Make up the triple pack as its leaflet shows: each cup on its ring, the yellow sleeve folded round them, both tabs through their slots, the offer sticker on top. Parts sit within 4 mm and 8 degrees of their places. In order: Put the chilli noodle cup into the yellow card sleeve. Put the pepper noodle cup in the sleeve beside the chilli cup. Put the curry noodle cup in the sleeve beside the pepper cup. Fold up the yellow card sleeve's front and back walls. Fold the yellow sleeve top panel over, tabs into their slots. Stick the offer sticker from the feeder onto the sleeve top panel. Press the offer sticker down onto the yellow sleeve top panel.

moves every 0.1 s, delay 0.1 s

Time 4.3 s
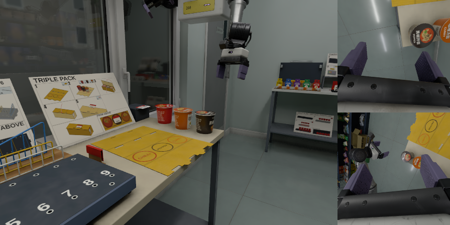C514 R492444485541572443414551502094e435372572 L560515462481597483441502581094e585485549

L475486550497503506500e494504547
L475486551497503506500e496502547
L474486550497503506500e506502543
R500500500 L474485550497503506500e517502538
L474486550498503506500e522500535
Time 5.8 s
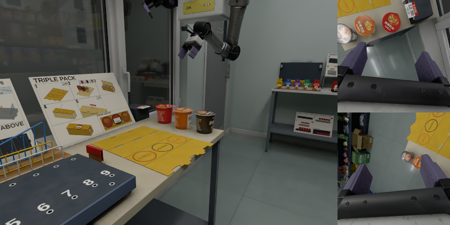C514 R492445485541572443414551502094e435372572 L520492539449582473453500588094e601483604

L493496514e502497508
hold
hold
hold
hold
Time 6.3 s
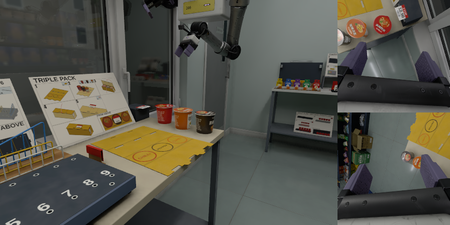C514 R492445485541572443414551502094e435372572 L517490547446579472455500589094e602481607

R500502500 L500503500
R500507500e499508500 L500507500e500507500
R500513500e499515501 L500512500e499514500
R500518500e499519501 L501517500e499519500
R500521500e500520500 L500521500e500520500
R500525500e501523499 L500526500e501521501
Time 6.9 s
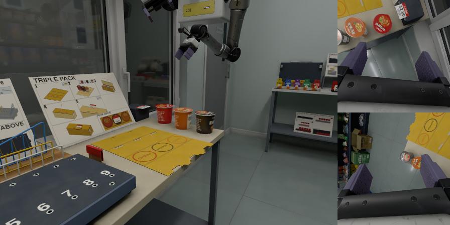C514 R492449485541572443414551502094e435377572 L517495547446579472455500589094e602486607

R500526500e501524499 L500526500e501522501
R500525500e500523499 L500525500e501522500
R500523500e500522500 L500523500e501522500
R500522500e500522500 L500522500e500522500
R500522500e500522500 L500522500e500522500
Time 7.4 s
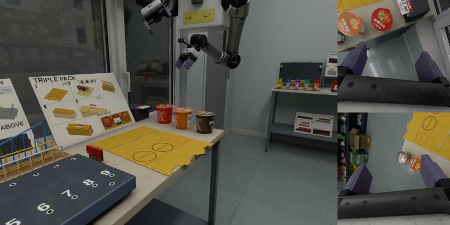C514 R492462485541572443414551502094e435389571 L517508546446579472455500589094e603497607

R500521500e500521500 L500520500e499522500
R500521500e500522500 L500521500e500522500
R500522500e500522500 L500522500e500522500
R500522501e500522500 L500522500e500522500
R500522500e500522500 L500522500e500522500
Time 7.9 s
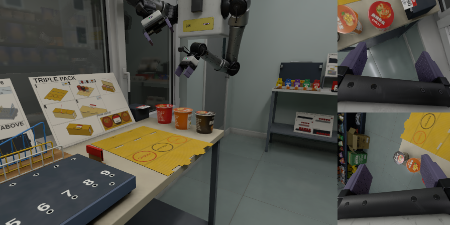C514 R492475485541572443414551502094e435402571 L517520546446579472455500589094e603511607

R500522500e500522500 L500522500e500522500
R500522500e500522500 L500522500e500522500
R501520500e500521500 L500520500e499522500
R500521500e500522500 L500521500e500522500
R500521500e500522500 L500521500e500522500
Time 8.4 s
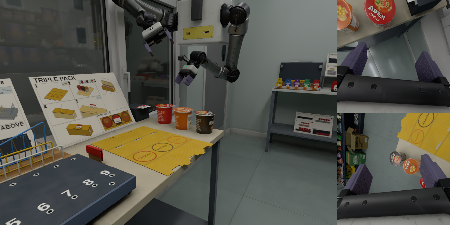C514 R492485485541572443414551502094e435412571 L517531547446579472455500589094e603520607

R500522500e500522500 L500522500e500522500
R500522500e500522500 L500522500e500522500
R500523500e500522500 L500523500e500522500
R500522500e500522500 L500522500e500522500
R500519500e499521501 L500519500e499522500
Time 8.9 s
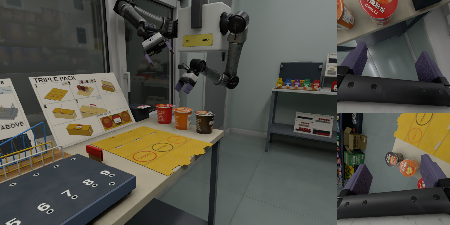C514 R492497485541572443414551502094e435423571 L517542546446579472455500589094e603531607

R500514500e499519502 L500514500e497522499
R500509500 L500509500e498515500
R500505500 L500505500e499507500
hold
hold
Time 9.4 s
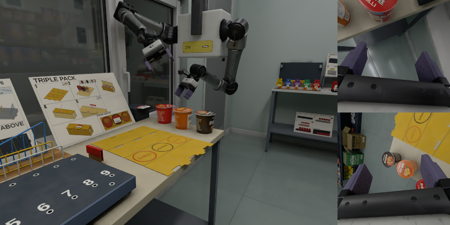C514 R492503485541572443414551502094e435431572 L517549547446579472455500589094e602540607

hold
hold
Le505503492
R500500500 Le508505485
hold
hold
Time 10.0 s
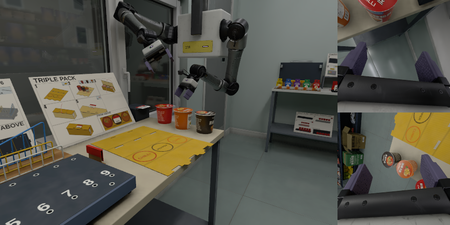C514 R492503485541572443414551502094e435431572 L517549547446579472455500589094e604541604

hold
B502500500
B512500500
B528500500
B543500500
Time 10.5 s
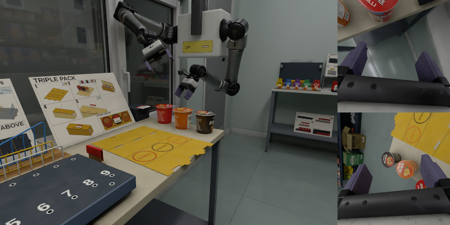C514 R492504485541572444414551502094e434431571 L517549546446580473455500589094e603541602

B551500500
B549500500
B538500500
B521500500
hold
